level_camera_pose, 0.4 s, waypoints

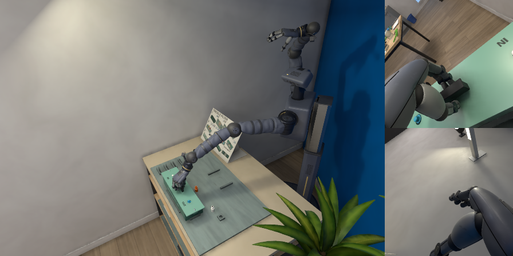R 490 393 1514, -62 73 29, -78 -60 -16, 96, tips 15 -12 123, 21 106 124, 4 106 125, -13 107 122, -28 104 102. L -186 1110 1059, 3 100 -7, 89 1 45, 28, tips 15 -24 124, 24 -67 125, 7 -67 125, -10 -41 61, -22 -40 55. Base. Camera 1219, -5 53 84, 100 10 0
R623598629438573529422440484096t500500500i500500500m500500500r500500500l500500500 L454777515503600493589501545028t500500500i500500500m500500500r500500500l500500500 B500500500

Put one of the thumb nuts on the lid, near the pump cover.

L454770515503600493589501545028t500499500r500500503l500501504
